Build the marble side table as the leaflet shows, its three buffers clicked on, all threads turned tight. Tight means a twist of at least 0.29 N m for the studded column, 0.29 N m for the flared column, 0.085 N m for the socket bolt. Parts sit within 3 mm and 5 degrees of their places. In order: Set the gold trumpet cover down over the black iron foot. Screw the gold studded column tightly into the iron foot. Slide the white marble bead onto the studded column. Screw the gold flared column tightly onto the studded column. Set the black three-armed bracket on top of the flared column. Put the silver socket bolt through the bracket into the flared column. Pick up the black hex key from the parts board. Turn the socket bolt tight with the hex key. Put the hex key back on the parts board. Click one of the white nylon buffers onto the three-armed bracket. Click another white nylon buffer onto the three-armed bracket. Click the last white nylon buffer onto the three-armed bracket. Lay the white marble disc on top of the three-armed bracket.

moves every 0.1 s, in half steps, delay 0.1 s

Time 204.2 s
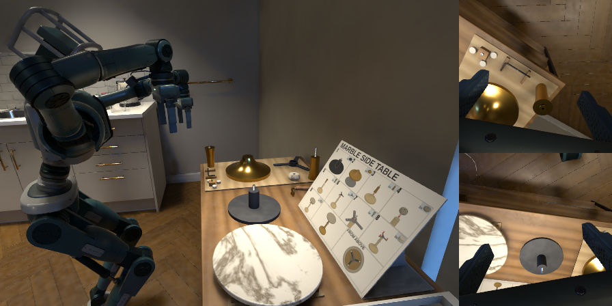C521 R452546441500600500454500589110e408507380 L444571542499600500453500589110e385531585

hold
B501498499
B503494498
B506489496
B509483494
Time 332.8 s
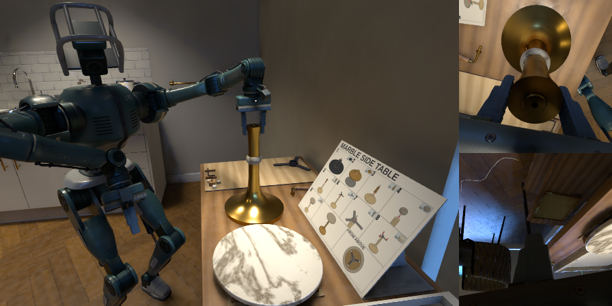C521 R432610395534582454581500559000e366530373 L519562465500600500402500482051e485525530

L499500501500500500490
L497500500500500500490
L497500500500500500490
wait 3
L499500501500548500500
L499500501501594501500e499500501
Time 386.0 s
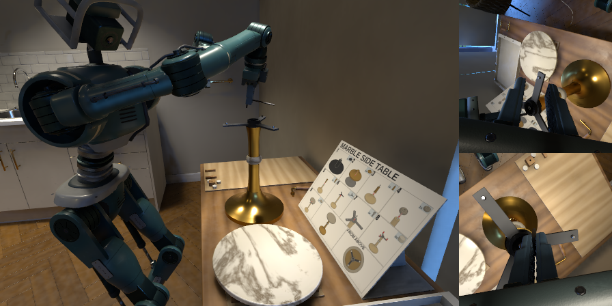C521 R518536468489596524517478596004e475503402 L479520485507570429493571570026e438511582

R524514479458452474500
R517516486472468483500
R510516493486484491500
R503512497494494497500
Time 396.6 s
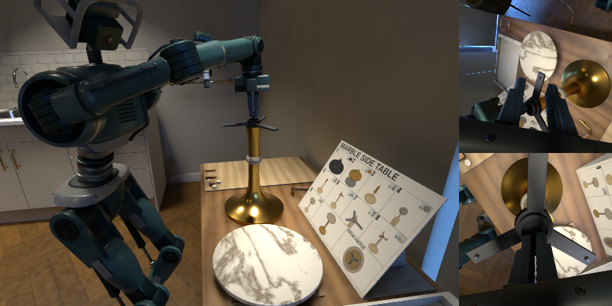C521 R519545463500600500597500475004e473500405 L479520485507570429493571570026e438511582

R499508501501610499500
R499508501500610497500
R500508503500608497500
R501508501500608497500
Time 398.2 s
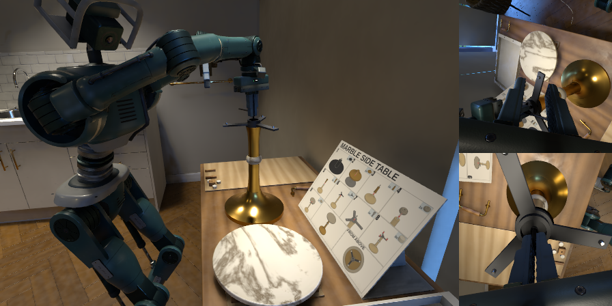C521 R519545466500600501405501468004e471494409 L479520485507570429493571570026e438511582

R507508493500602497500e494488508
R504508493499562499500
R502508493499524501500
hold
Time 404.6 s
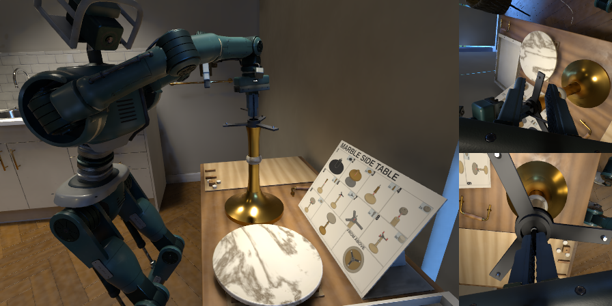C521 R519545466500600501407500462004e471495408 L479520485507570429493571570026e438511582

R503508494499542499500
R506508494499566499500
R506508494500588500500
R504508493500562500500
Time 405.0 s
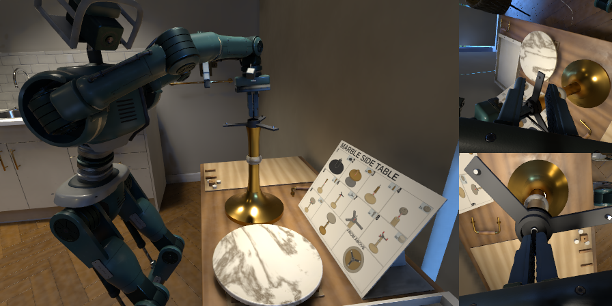C521 R520545466500600501400500507004e471493409 L479520485507570429493571570026e438511582

R503508494497522500500
hold
R500508494497502500500
hold
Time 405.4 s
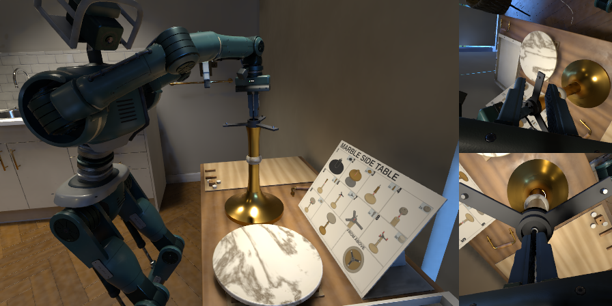C521 R520545466500600500403500525004e470493410 L479520485507570429493571570026e438511582

hold
R500500494499494501500
R500492494499480501500
R497490494496448501500
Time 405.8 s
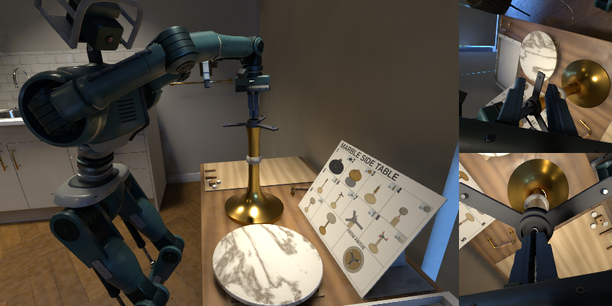C521 R520545466500600501402500521004e470493409 L479520485507570429493571570026e438511582

R497494494496418501500
R496498499497398503500
R496500499497388503500
R496500499497384503500
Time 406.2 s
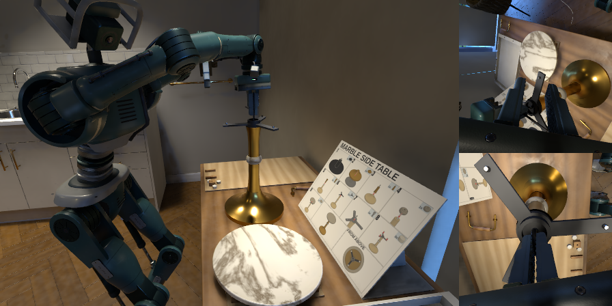C521 R519544466500600500409500457004e471494408 L479520485507570429493571570026e438511582

R496500496499382504500
R497500494499384504500
R499500496497384503500
R500500497497382503500
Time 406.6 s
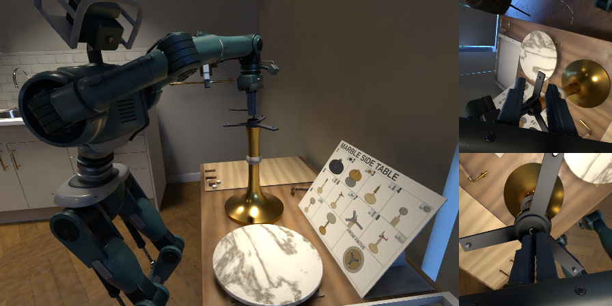C521 R518544464500600500476500403004e472497406 L479520485507570429493571570026e438511582

R501500496497384503500
R503500494499384504500
R504500496499382504500
R504500499497384503500
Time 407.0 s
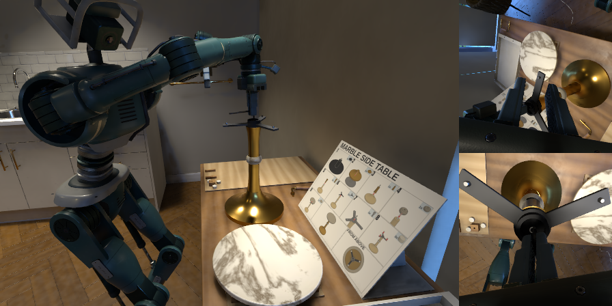C521 R519544463500600500561500421004e473499405 L479520485507570429493571570026e438511582

R504500499499384501500
R504500499497384503500
R506500500497384503500
R506498503497382503500
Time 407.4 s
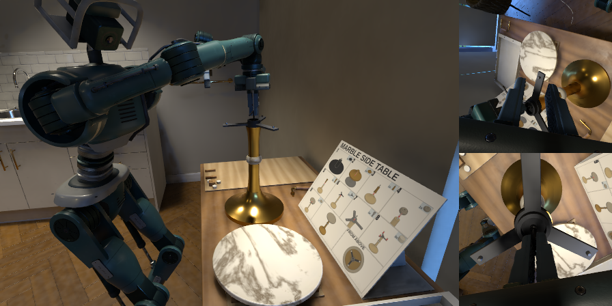C521 R520544463500600500600500497004e474501406 L479520485507570429493571570026e438511582

R504498501497382503500
R503500503497384503500
R504500504497384503500
R503500506497386503500
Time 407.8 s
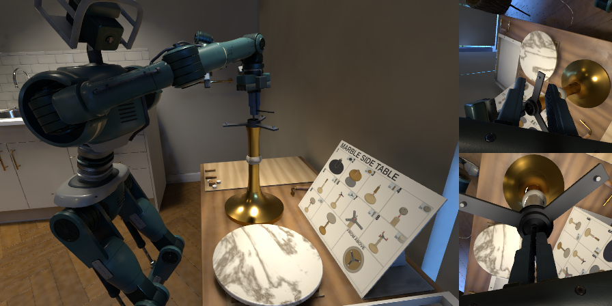C521 R521544463500600500572500569004e474502406 L479520485507570429493571570026e438511582

R501500507497382503500
R500500506497382503500
R499500504497392503500
R500504503499434501500
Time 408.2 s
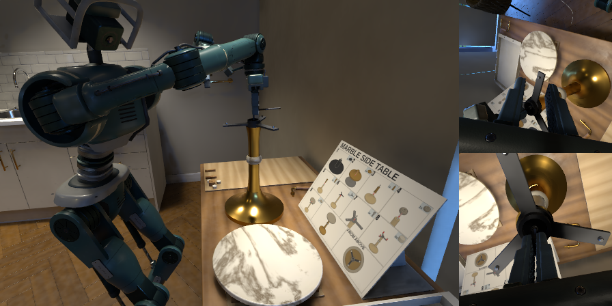C521 R521544465500600500482500598004e474504408 L479520485507570429493571570026e438511582

R499508501500476500500
R500510500
R501510499
hold
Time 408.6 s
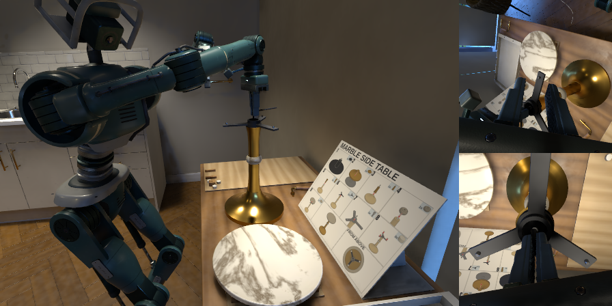C521 R521546465500600500463500593004e475505408 L479520485507570429493571570026e438511582

hold
R500506497500546500500
R501506496501592499500
R500506494501606499500
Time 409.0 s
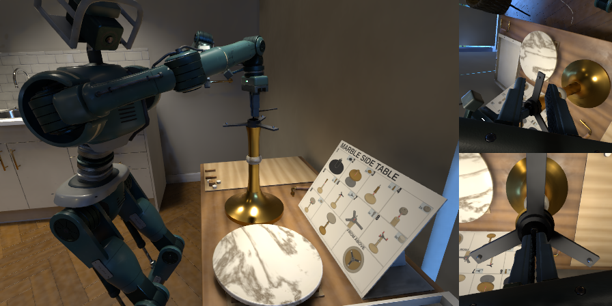C521 R521546465500600500486500599004e475504408 L479520485507570429493571570026e438511582

R500506494503608497500
R500506494503608497500e500490494
R499506496501610499500
R497506494501610499500
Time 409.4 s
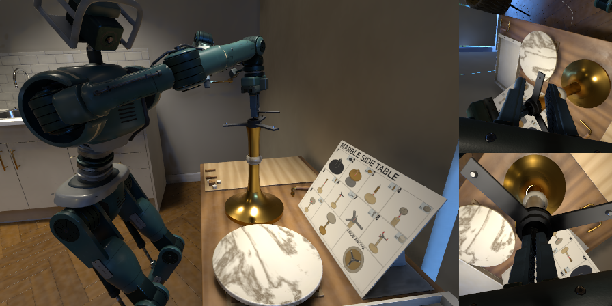C521 R521546464500600501554500584004e474503406 L479520485507570429493571570026e438511582

R496506496501610496500
R497508497501610496500
R497508497501610499500
R496508499501608499500
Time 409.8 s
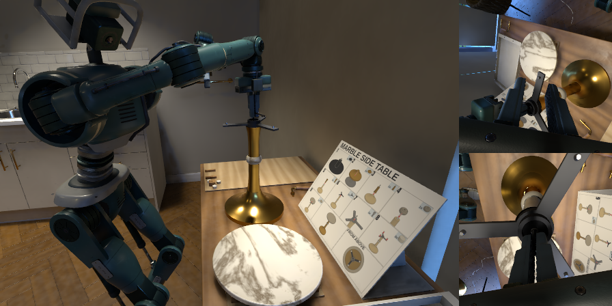C521 R520546463501600500600499507004e474501405 L479519485507570429493571570026e438511582

R496508499501610499500
R497508500501610499500
R497508500501608499500
R499508501500610497500
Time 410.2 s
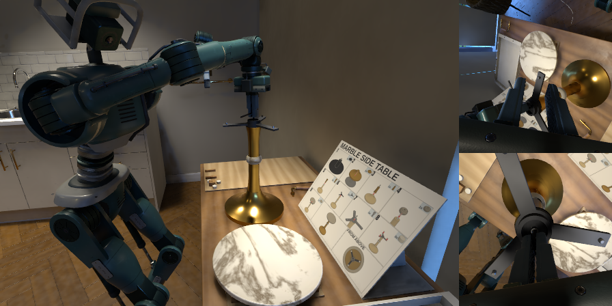C521 R519546464500600500580500440004e474500405 L479520485507570429493571570026e438511582

R499508501500610497500
R500508503501608499500
R501508501501610499500
R501508501500610497500e494486508
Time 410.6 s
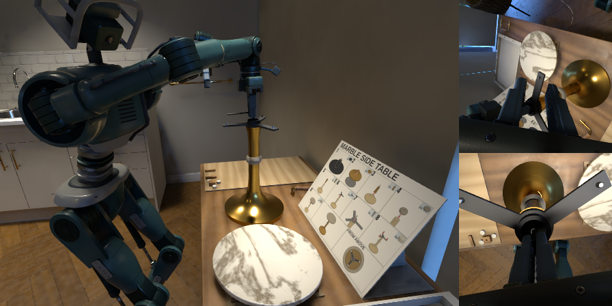C521 R518546465500600501500501400004e473498406 L479520485507570429493571570026e438511582

R503508500500606497500
R503508500501578499500
R503508497500552500500
R503508497500540500500
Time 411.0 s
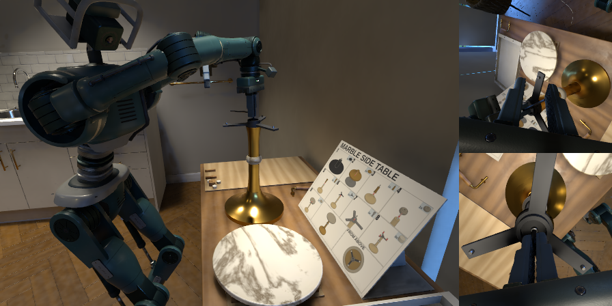C521 R518546466501600501438501421004e472496407 L479520485507570429493571570026e438511582

R503508497497538500500
R503508497497536500500
R503508497500542500500
R504508496501568499500
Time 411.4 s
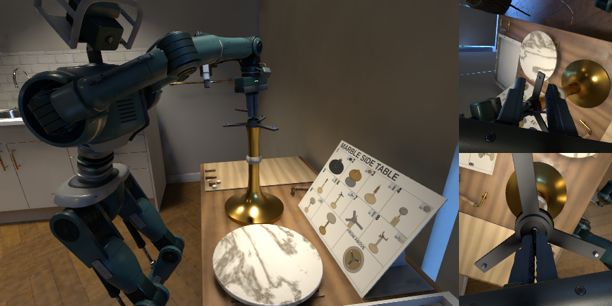C521 R519546466500600500419500442004e472495408 L479520485507570429493571570026e438511582

R506508497500594497500
R507508496499608499500
R506508494501602499500
R504508493500562500500
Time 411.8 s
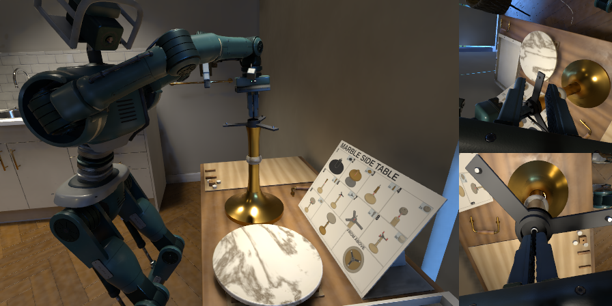C521 R519546466500600500400500498004e471494409 L479520485507570429493571570026e438511582

R503508494497524500500
R501508496497506500500
hold
hold
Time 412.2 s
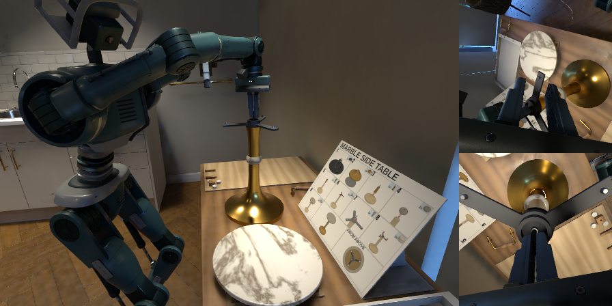C521 R520546466500600501403500526004e471494410 L479520485507570429493571570026e438511582

R500500494499492501500
R500492494497480500500
R499490496497448500500
R497492494496416501500
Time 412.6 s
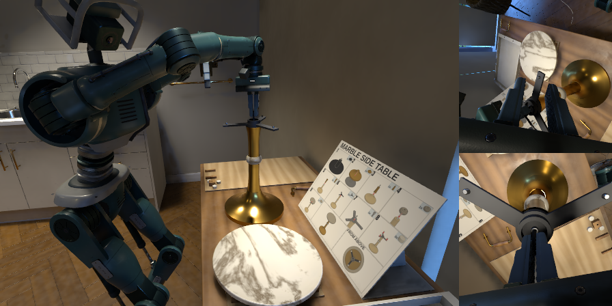C521 R520544466500600500400500505004e471494409 L479520485507570429493571570026e438511582

R494500497497398503500
R494502500499388504500
R496500499497384503500
R497498497497384503500
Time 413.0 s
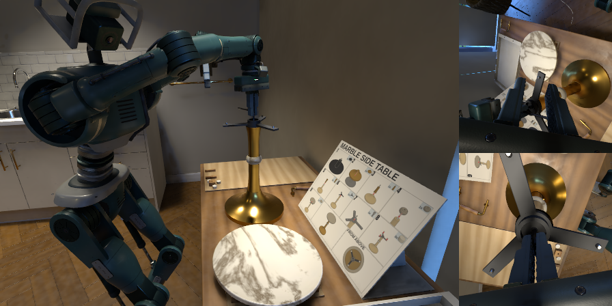C521 R519545465500600500429500430004e472496407 L479520485507570429493571570026e438511582

R499500496497384503500
R499502496497382503500
R499500496499382504500
R500498494499384504500
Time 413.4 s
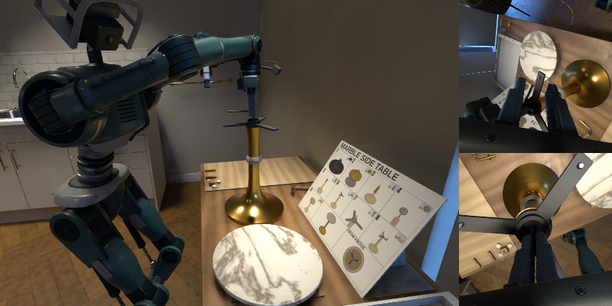C521 R518545464500600500510500401004e473498406 L479520485507570429493571570026e438511582

R503500494497384503500
R503500497497384503500
R504500499497384503500
R504500499497384503500
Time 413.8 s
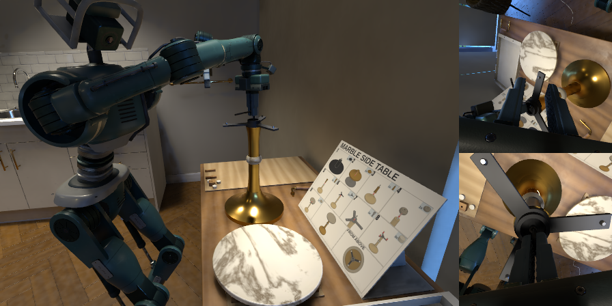C521 R519544463500600500583500445004e473500405 L479520485507570429493571570026e438511582

R504500499497382503500
R506500500499382504500
R507498502497386503500
R506500503497384503500
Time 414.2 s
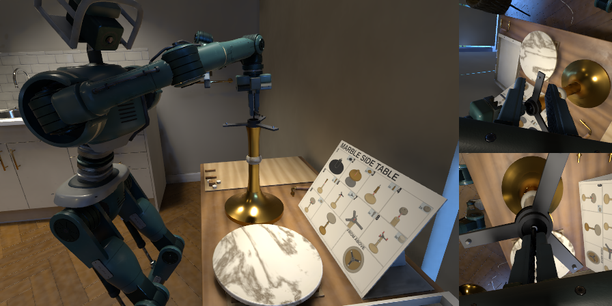C521 R520544463500600500595500530004e474502406 L479520485507570429493571570026e438511582

R503500503497384503500
R503500503497384503500
R503500506497384503500
R501500507497384503500
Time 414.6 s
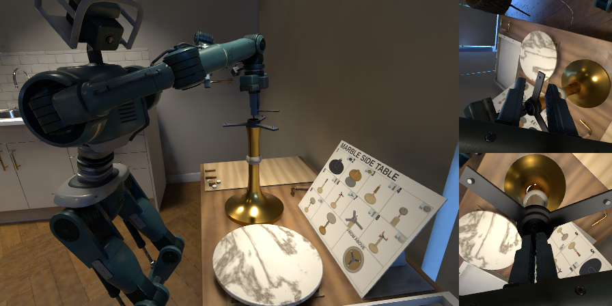C521 R521545464500600500536500593004e474503407 L479520485507570429493571570026e438511582

R500500506497384503500
R499500504497392503500
R500502503499434501500
R500506503500478500500
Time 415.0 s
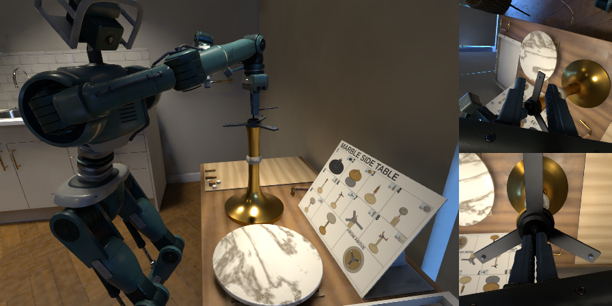C521 R521545465500600500465500594004e474504408 L479520485507570429493571570026e438511582

R500510500
R499512499
hold
hold
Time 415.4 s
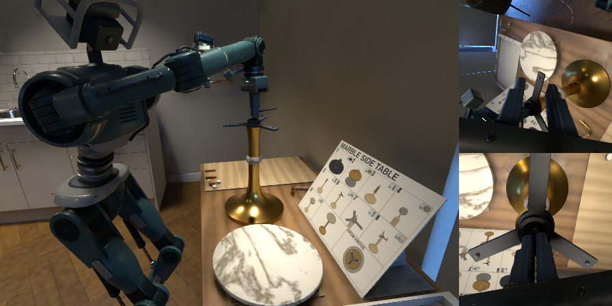C521 R521546465500600500463500593004e475505408 L479520485507570429493571570026e438511582

R501506499500546500500
R501506496501592499500
R500506494503606497500
R500506494503608497500
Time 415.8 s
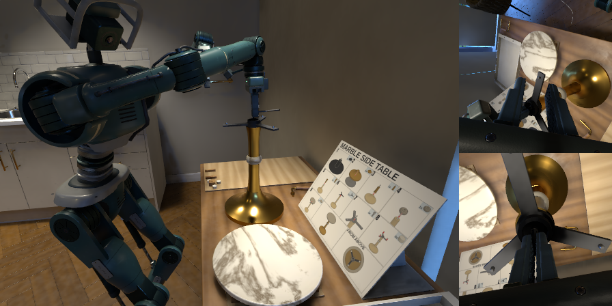C521 R521546464500600500506500600004e475505408 L479520485507570429493571570026e438511582

R500506494501610499500
R499506496501608499500e496490493
R497506494503608497500
R496506496503608497500
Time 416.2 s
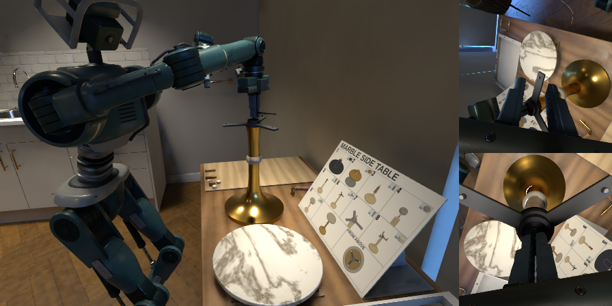C521 R520546463500600500583500556004e474502406 L479520485507570429493571570026e438511582

R496508496501610499500
R497508497501608499500
R496508499501608499500
R496508499500610497500
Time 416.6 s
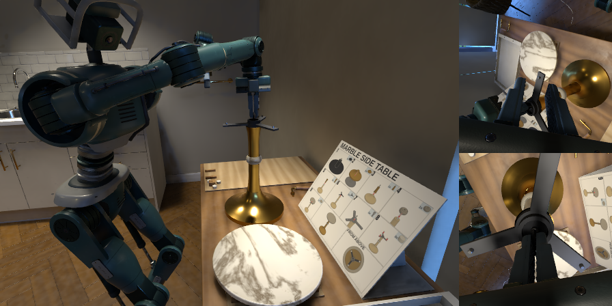C521 R519546463500600501597500477004e474501404 L479520485507570429493571570026e438511582

R497508500500608497500
R497508500501610499500
R497508500501610499500
R499508501501610499500
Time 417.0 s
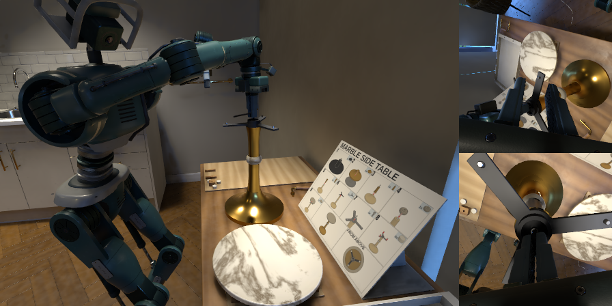C521 R518546464500600501549500413004e473500404 L479520485507570429493571570026e438511582

R499508501501610499500
R501508501501608499500
R501508501500608500500
R503508500500610500500
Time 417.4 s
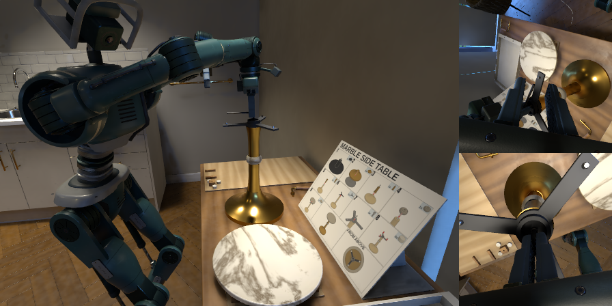C521 R518546465500600501470501405004e473498406 L479520485507570429493571570026e438511582

R503508500500608497500
R504508499500608497500e494486508
R504508499501610499500
R506508497501610499500
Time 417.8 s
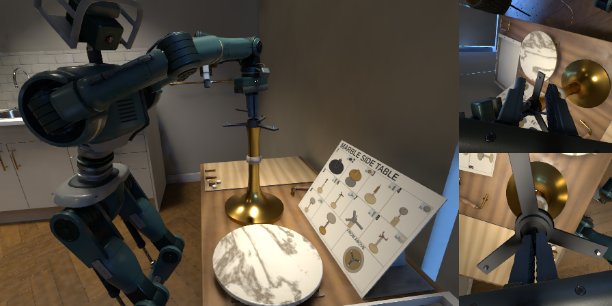C521 R519546466501600501410501457004e472495407 L479519485507570429493571570026e438511582

R507508496500608500500
R499500499500472500500
hold
R499500499
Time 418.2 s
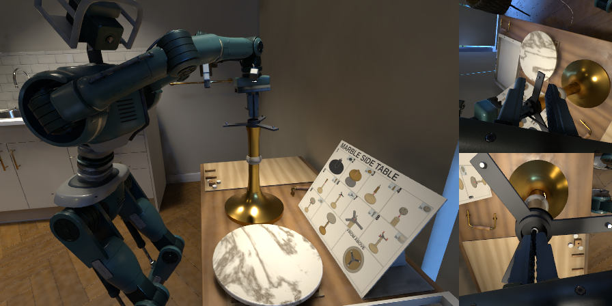C521 R519546466501600501406501465004e472495407 L479520485507570429493571570026e438511582

hold
hold
R501500499500514500500
R501500499500526500500
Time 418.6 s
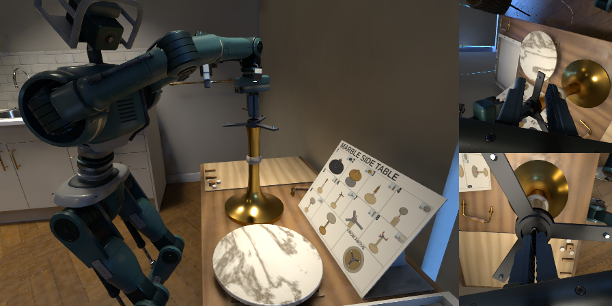C521 R519546466500600501405501468004e472495408 L479520485507570429493571570026e438511582

R501500499500530500500
R501500499500532500500
R501500499500532500500
R501500499500528500500
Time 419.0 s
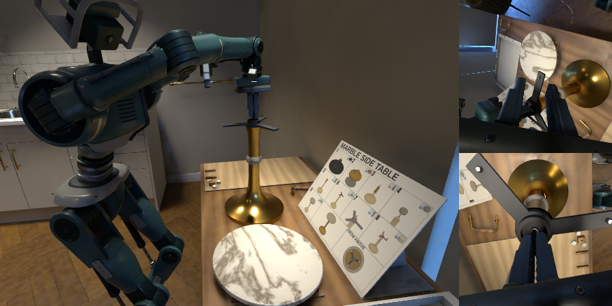C521 R519546466500600501401500488004e471495408 L479520485507570429493571570026e438511582

R501500499500518500500
hold
hold
R499498499500494500500
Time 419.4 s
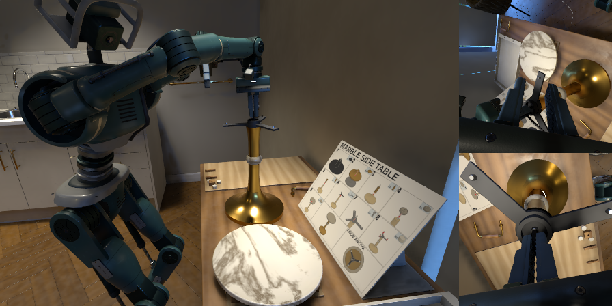C521 R520546466500600501400500498004e471495409 L479520485507570429493571570026e438511582

R499496499500486500500
R499488499500478500500
R497478500499472499500
R496474501497462500500
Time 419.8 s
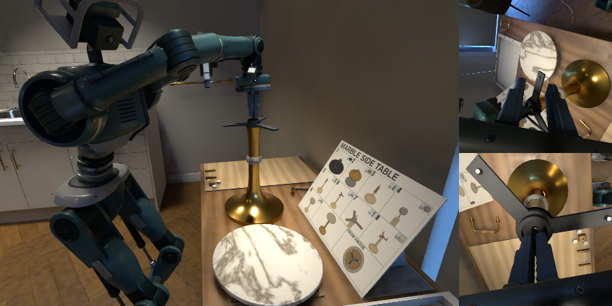C521 R519543466501600501402501483004e471494408 L479520485507570429493571570026e438511582

R491480506499450501500
R487486507499434501500
R484492504497418503500
R483494505497410503500
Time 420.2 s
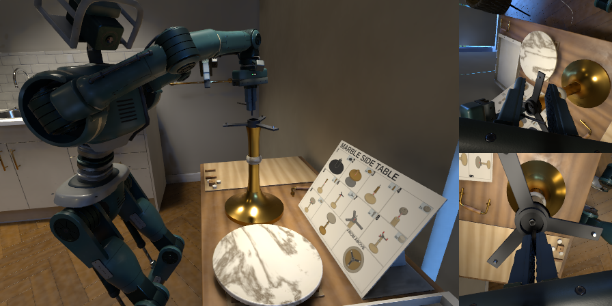C521 R517540467500600501417501445004e471493409 L479520485507570429493571570026e438511582

R484494507497408503500
R484494507499410501500
R483494508501412501500
R479492510508426500500
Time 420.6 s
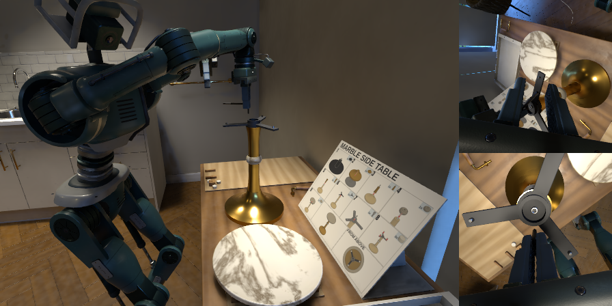C521 R513538469500600501480501402004e471494407 L479520485507570429493571570026e438511582

R471490517520444500500
R464486523535464502500
R457482528547484505500
R453478529555494508500
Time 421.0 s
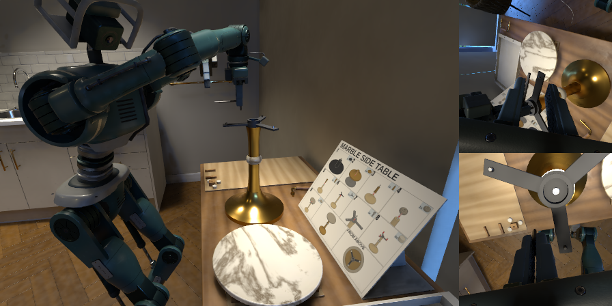C521 R507536473498598521508521403004e472495399 L479520485507570429493571570026e438511582

R451476530558498508500
R454476530556500507500
R457476528551500506500
R469482519537500506500 L502506493
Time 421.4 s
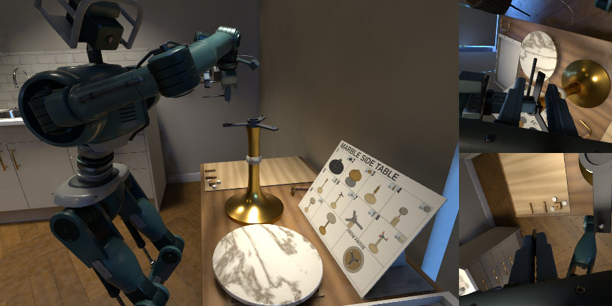C521 R496529479495578562508562422004e473506379 L479520485507570429493571570026e438511582

R479488512524500505500 L500514486
R491494506511500503500 L503524477
R499498501504500501500 L503530472
L503528472
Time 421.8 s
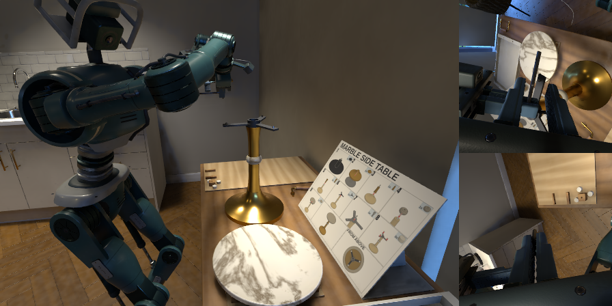C521 R494528481493571570506571430004e473510375 L480524480507570429493571570026e441511581

L502524476
L502516484
L502510490500500500474
hold
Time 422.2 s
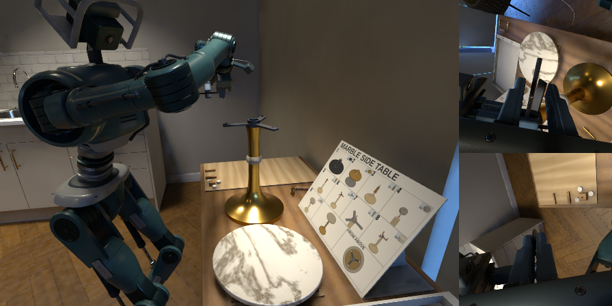C521 R494528481493571570506571430004e473510375 L480528477507570429493571570025e444511580

hold
L500500500
hold
hold
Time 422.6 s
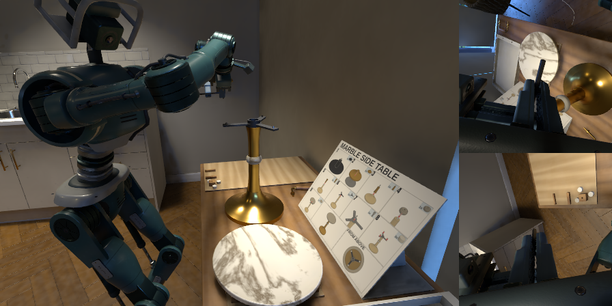C521 R494528481494571570506571429004e473510375 L480528476507570429493571570005e444511580

hold
hold
R500500500500498500516
hold
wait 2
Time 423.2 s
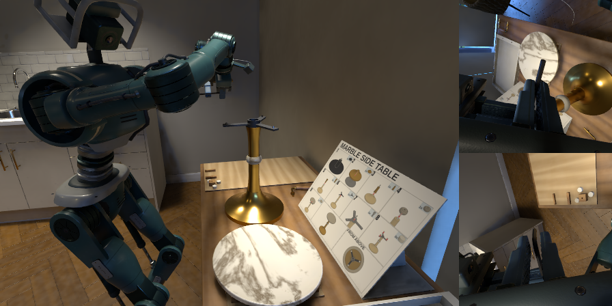C521 R494528481493571570507571430020e473510375 L480528476507571429493571570005e444511580

R499500499
R499498499
R502492493
R503482483
R503476469500498497500 L500502500
